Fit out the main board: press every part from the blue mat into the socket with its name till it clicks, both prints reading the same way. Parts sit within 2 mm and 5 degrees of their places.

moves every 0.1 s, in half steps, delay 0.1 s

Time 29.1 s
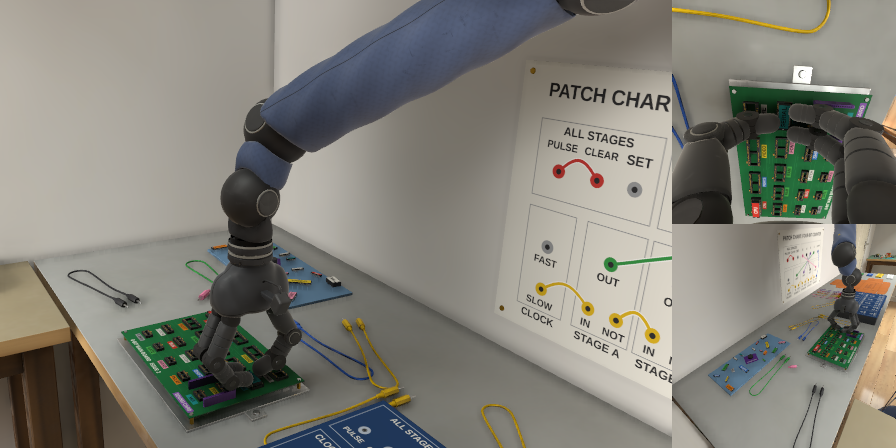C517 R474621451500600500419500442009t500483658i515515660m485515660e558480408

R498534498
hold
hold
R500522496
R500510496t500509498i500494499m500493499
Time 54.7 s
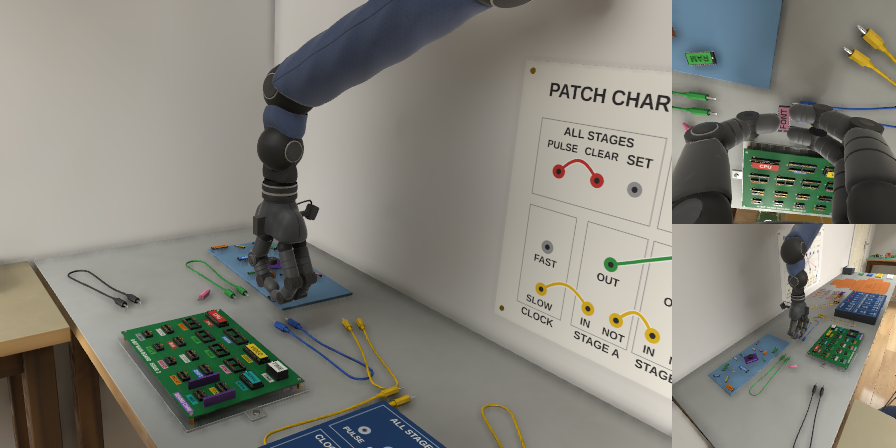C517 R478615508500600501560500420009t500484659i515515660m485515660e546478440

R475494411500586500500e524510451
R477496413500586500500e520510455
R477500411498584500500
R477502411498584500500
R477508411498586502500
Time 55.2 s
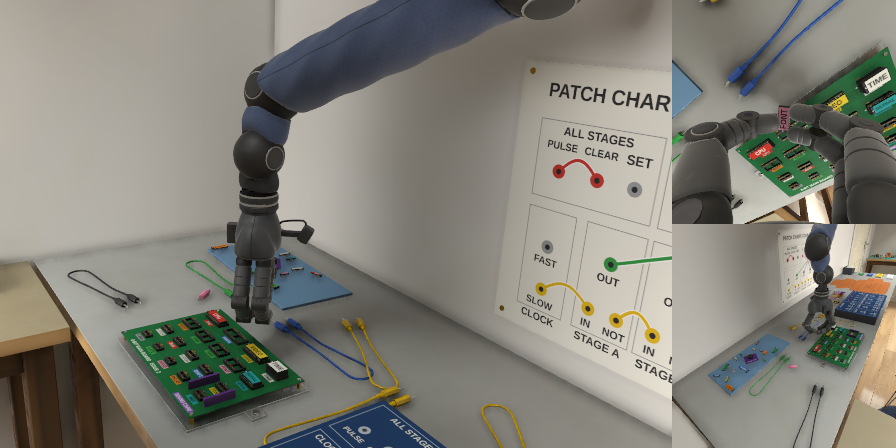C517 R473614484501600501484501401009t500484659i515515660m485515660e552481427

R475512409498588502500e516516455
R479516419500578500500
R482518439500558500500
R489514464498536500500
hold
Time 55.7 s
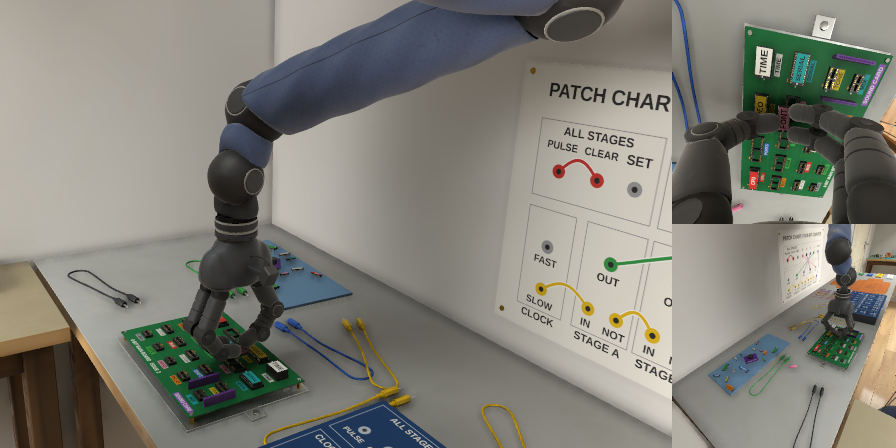C517 R468618463500600501423501436009t500484659i515515660m485515660e555487418

R498498496
R498498498
R498498498500500500500
hold
R498500498
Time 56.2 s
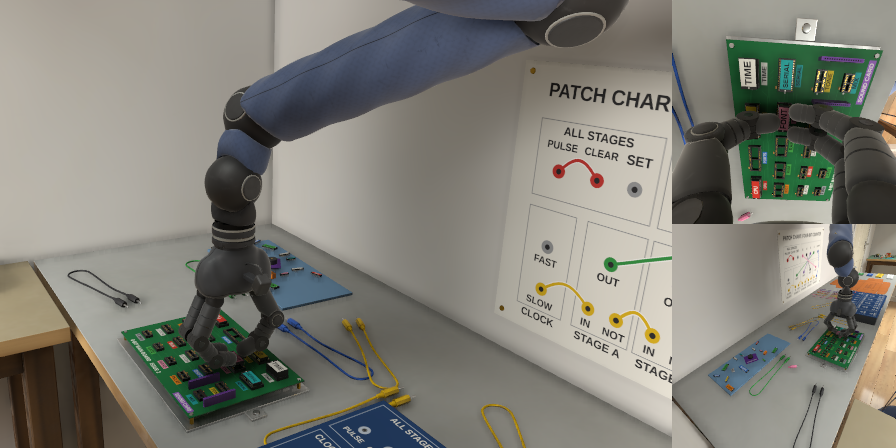C517 R467619461500600500419500442009t500484659i515515660m485515660e555488417

R496504498
R496508500
R498510500
R498512498
R498514496
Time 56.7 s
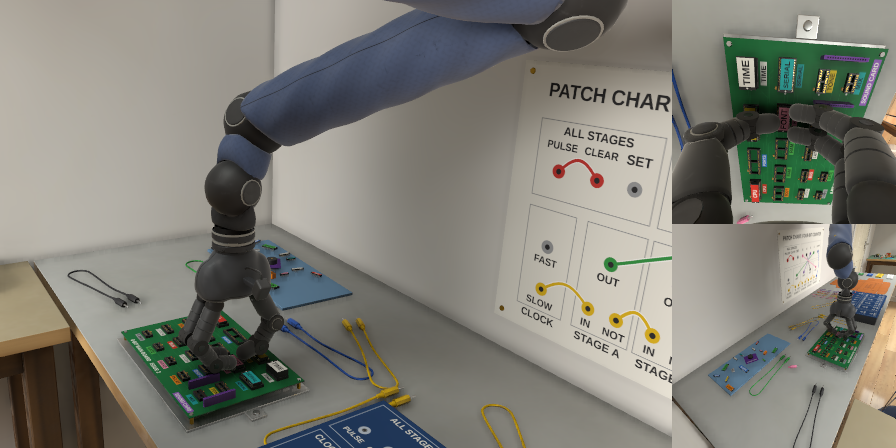C517 R467621461500600500419500442009t500484659i515515660m485515660e554489417

R498522498
R498530498
R498532498
R498534498
hold
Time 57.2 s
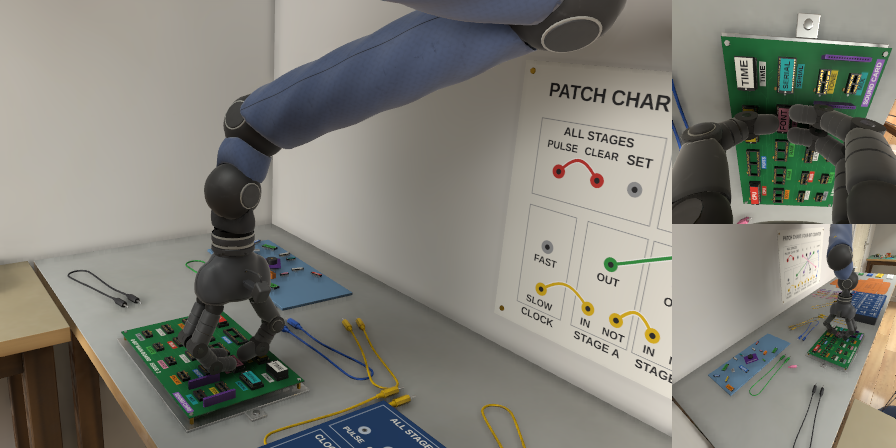C517 R467622461500600500419500442010t500483657i515515658m485515658e554489417

R498528498
R498516496
R498506496t500505498i500496499m500496499
R498496496t500500499i500500499m500499500e506490492
R498492498t500499499i500500499m500500499
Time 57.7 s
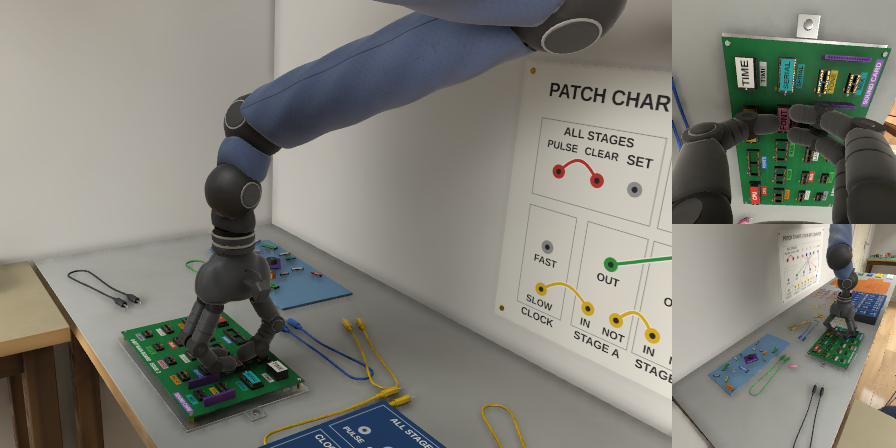C517 R467621461500600500419500442010t500483657i515515658m485515658e554489417

hold
Rm500499499
hold
R496496498i500499500
R496494498t500499501i500500501m500501501
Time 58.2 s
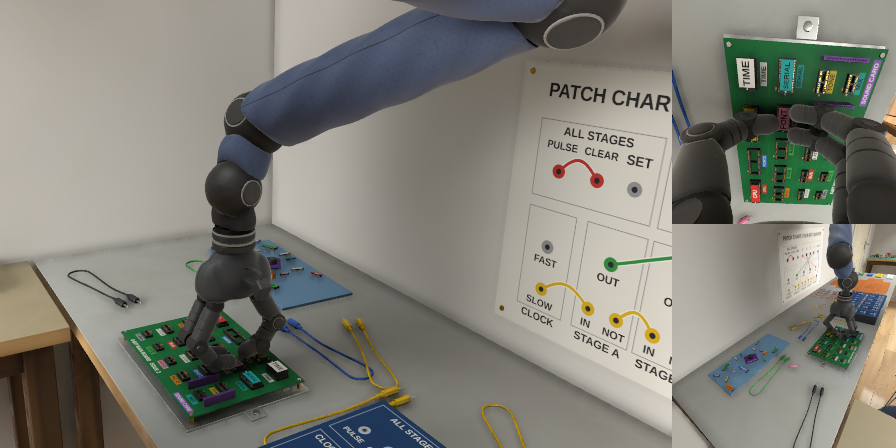C517 R467621461500600500419500442010t500482656i515515657m485515658e554488417

R498488498t500499502i500501502m500502502
R500484506502508500500i500502502
R499482522502524500500m500502501
R500480544500548500500
R502480572498574500500i500501501
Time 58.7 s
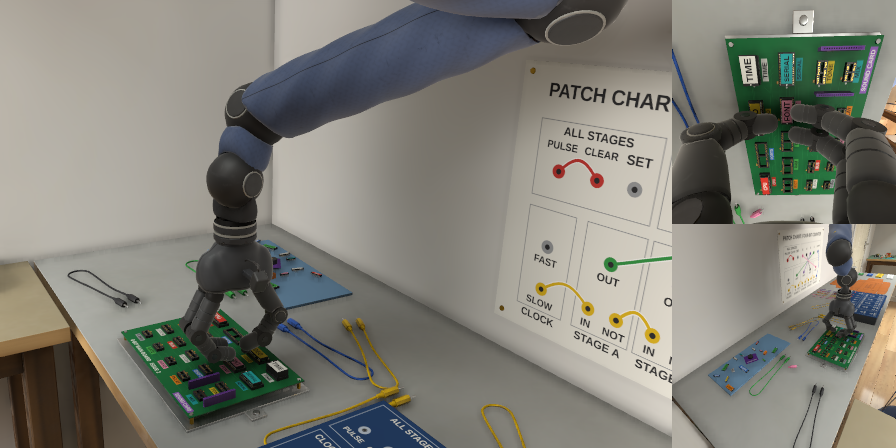C517 R467618464500600501412500453013t500481658i515517659m485517659e555487417

R503482588498590500500e487494542
R505484594500596498500e484494545
R505488592500598498500e480502545
R505492594500600498500e478506547
R505496594502602498500e476508547
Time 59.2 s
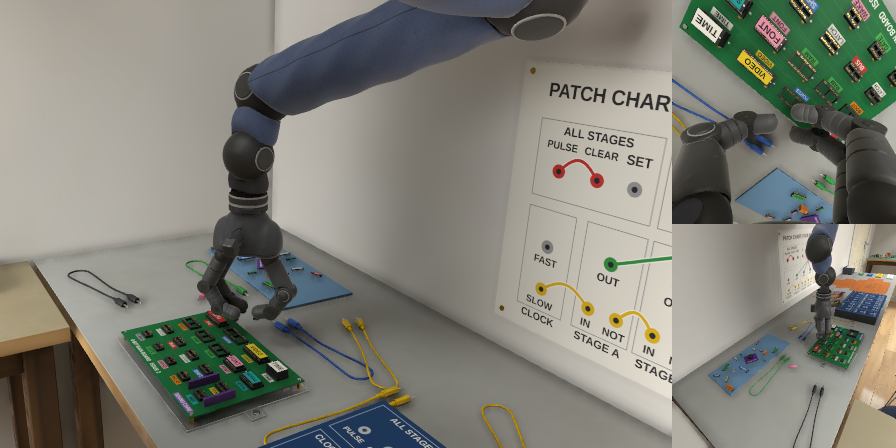C517 R469614488500600499407500536014t500481658i515517660m485518660e550486429

R505498596502604498500e476510545
R505500598502604500500e472518545
R505504598502602500500e470522545
R507508596502602498500e468522547
R507512594502602498500e464526549
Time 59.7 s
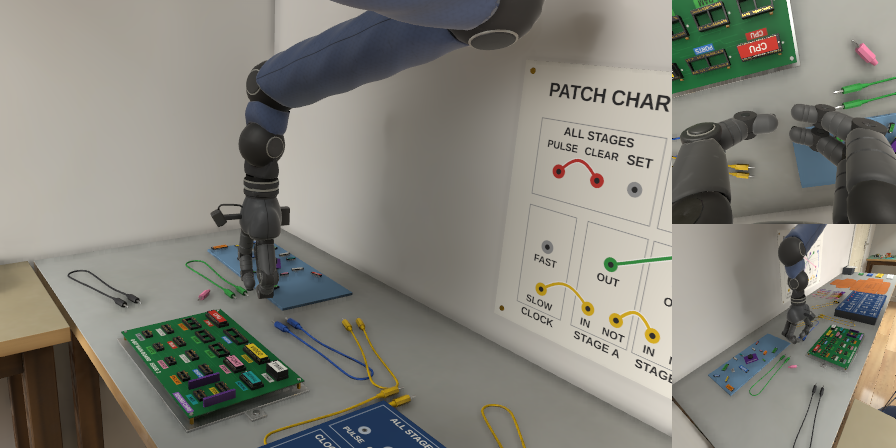C517 R471615515500600499477501597014t500481658i515517660m485518660e542489443

R505512596502602498500e462532547
R503516592502598498500e460530547
R503518578502586498500e463528541
R502518554502562498500
R501516530502536498500
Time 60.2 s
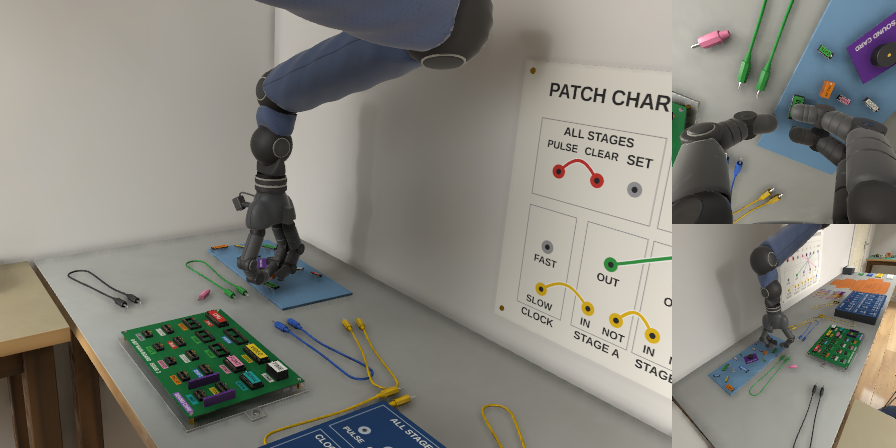C517 R473620540500600499560501580014t500481658i515517660m485518660e532496456

R500508510502514500500
hold
hold
hold
R498500500502500498500
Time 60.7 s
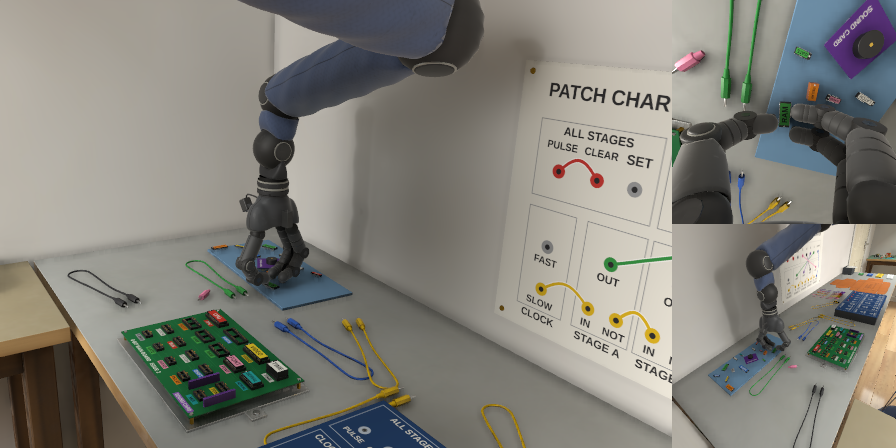C517 R473622542500600499568501573014t500481658i515517660m485518660e530499458

R498504500
R496508498
R498508498
R498504498
hold
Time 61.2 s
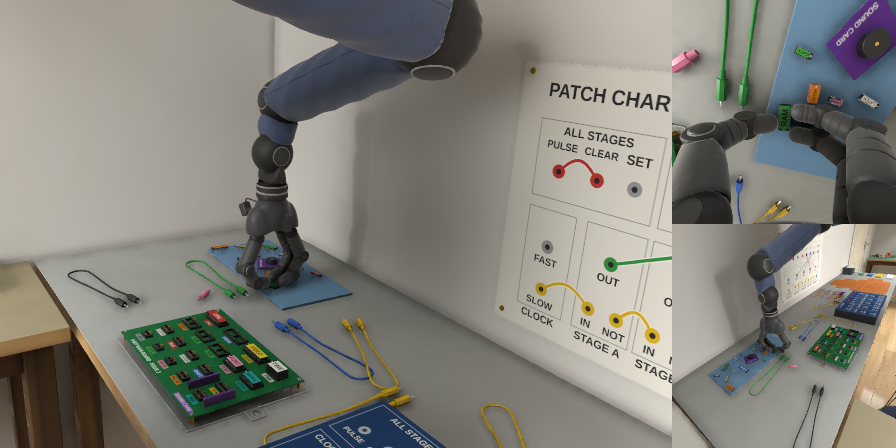C517 R473624542501600500568500573014t500481658i515517660m485518660e529500458

Rt500504501i500496500m500496501
Rt500505501i500495500
Ri500495500m500495501
Rt500500499i500499499m500499499
Rt500502497i500498498m500498498
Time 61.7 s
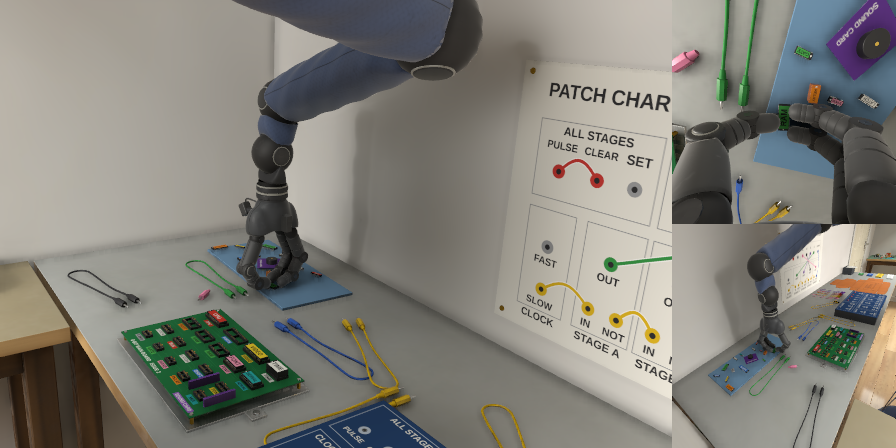C517 R473624542500600500568499573009t500484660i515515661m485515661e529500458

Rt500504496i500497497m500497497
Rt500506497i500496498m500496498
hold
hold
hold
R498488500t500507496i500495498m500495498
